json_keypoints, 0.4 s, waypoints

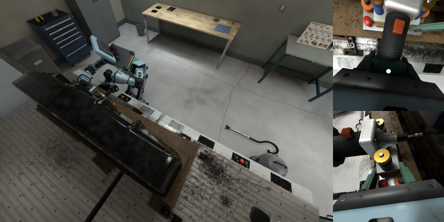R 623 116 309, 0 78 -62, 100 0 0, 56. L 500 189 342, 31 -4 -95, -13 -99 0, 70. Base. Camera 940 1163 1383, -44 -25 -87, -50 87 1
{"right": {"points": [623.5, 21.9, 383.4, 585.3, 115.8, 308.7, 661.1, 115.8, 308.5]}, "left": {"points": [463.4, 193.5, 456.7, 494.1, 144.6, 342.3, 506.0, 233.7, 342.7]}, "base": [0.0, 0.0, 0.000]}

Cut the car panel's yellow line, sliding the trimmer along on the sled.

{"right": {"points": [626.7, -1.1, 381.2, 609.3, 93.0, 306.7, 645.3, 92.7, 306.6]}, "left": {"points": [471.2, 175.4, 457.4, 503.3, 131.1, 343.3, 513.9, 210.4, 343.6]}, "base": [0.0, 0.2, 0.000]}
